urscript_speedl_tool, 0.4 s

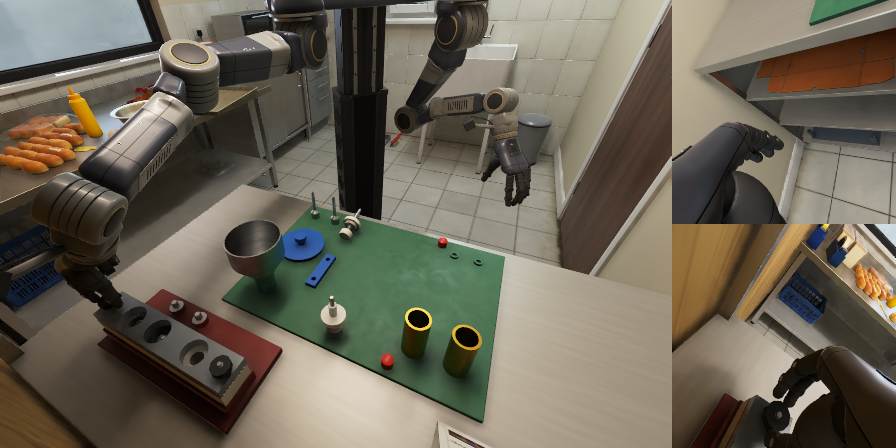R -415 398 324, 0 100 -1, -89 0 45, 29, tips 13 24 125, 24 69 125, 6 68 125, -10 42 56, -22 42 51. L 433 488 735, -2 100 9, -26 -9 96, 96, tips 15 12 123, 21 -106 124, 4 -106 125, -13 -107 122, -28 -104 102. Base. Camera 1321, -3 63 78, 100 6 0

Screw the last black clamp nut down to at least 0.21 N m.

speedl(in_tool([0.002, -0.001, 0.000, 0.00, 0.00, -0.24]), a=5) # right
rq_move(171) # right
set_thumb([0.000, 0.000, 0.000]) # right
set_index([0.000, 0.000, 0.000]) # right
set_middle([0.000, 0.000, 0.000]) # right
set_ring([0.000, -0.001, 0.015]) # right
set_little([0.002, -0.005, 0.013]) # right
speedl(in_tool([0.000, -0.001, 0.000, 0.00, 0.00, 0.00]), a=5) # left
rq_move(0) # left
set_thumb([0.000, 0.000, 0.000]) # left
set_index([0.000, 0.000, 0.000]) # left
set_middle([0.000, 0.000, 0.000]) # left
set_ring([0.000, 0.000, 0.000]) # left
set_little([0.000, 0.000, 0.000]) # left
set_base([0.000, 0.000, 0.000])
